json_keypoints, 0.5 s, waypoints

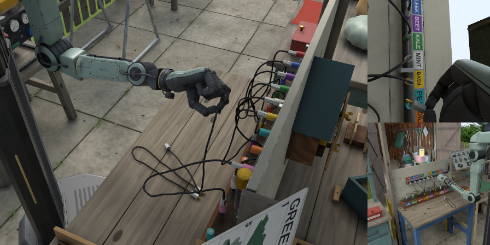R 485 -446 299, 22 -93 -29, 81 2 58, 0, tips 20 45 130, 25 62 131, 8 55 74, -14 52 66. Base. Camera 163 -1175 980, 21 70 -68, 96 -29 0
{"arm": {"points": [458.2, -333.7, 333.5, 477.0, -445.7, 293.4, 493.3, -445.3, 305.0], "thumb": [20.0, 45.2, 129.6], "index": [25.2, 61.5, 131.3], "middle": [8.4, 54.6, 73.6], "ring": [-14.2, 52.4, 65.7]}, "base": [0.0, 0.0, 0.000]}

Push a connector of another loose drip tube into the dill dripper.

{"arm": {"points": [462.3, -338.0, 317.9, 485.1, -452.8, 289.5, 502.2, -450.3, 300.6], "thumb": [24.0, 61.3, 120.6], "index": [28.2, 46.6, 121.3], "middle": [8.4, 54.6, 74.6], "ring": [-14.2, 52.3, 66.7]}}
